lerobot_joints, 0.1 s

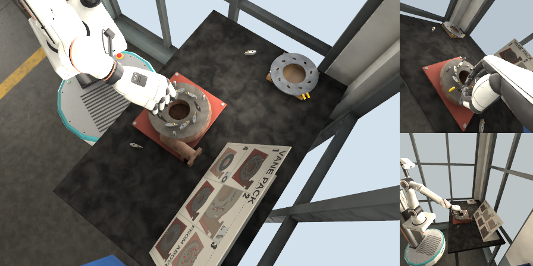R joints -4 -1 125 43 39 -94, 548 153 73, 7 5 -100, 67 73 8, 0, tips 25 51 154, 26 79 157, 9 64 89, -15 61 79, -31 59 72. Torso joints 437. Base. Camera 940 62 881, -27 17 -95, 54 84 0
{"j1.pos": -4.0, "j2.pos": -0.8, "j3.pos": 125.2, "j4.pos": 43.0, "j5.pos": 39.2, "j6.pos": -93.6, "grip.pos": 0, "thumb_x.pos": 24.5, "thumb_y.pos": 51.0, "thumb_z.pos": 153.7, "index_x.pos": 25.9, "index_y.pos": 79.1, "index_z.pos": 156.7, "middle_x.pos": 9.0, "middle_y.pos": 63.9, "middle_z.pos": 89.1, "ring_x.pos": -14.7, "ring_y.pos": 61.2, "ring_z.pos": 79.4, "little_x.pos": -31.1, "little_y.pos": 59.2, "little_z.pos": 71.9, "t1.pos": 437.1, "forward.pos": 0.0, "left.pos": 0.0, "turn_left.pos": 0.0}

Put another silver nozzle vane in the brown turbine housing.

{"j1.pos": -3.9, "j2.pos": 0.2, "j3.pos": 125.8, "j4.pos": 45.3, "j5.pos": 38.7, "j6.pos": -97.0, "grip.pos": 0, "thumb_x.pos": 25.4, "thumb_y.pos": 55.3, "thumb_z.pos": 152.2, "index_x.pos": 26.4, "index_y.pos": 73.4, "index_z.pos": 154.0, "middle_x.pos": 9.0, "middle_y.pos": 63.2, "middle_z.pos": 88.8, "ring_x.pos": -15.1, "ring_y.pos": 61.7, "ring_z.pos": 79.0, "little_x.pos": -30.1, "little_y.pos": 58.5, "little_z.pos": 72.6, "t1.pos": 437.1, "forward.pos": 0.0, "left.pos": 0.0, "turn_left.pos": 0.0}
